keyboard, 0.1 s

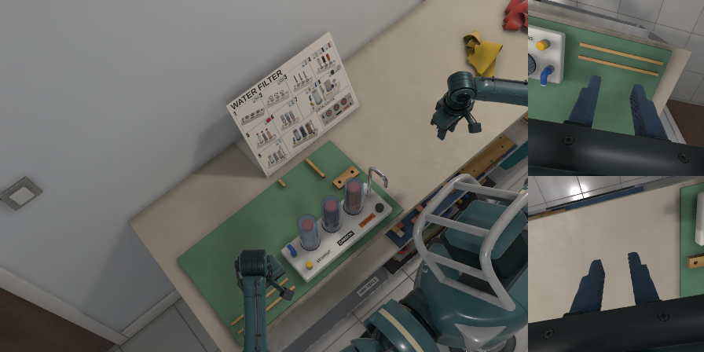R 340 1320 807, -1 100 1, -78 0 -62, 28. L -174 1331 379, 0 100 0, -78 0 -62, 35. Base. Camera 2393, -12 88 47, 99 13 0

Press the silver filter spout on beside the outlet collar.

R> d12 f2 w4
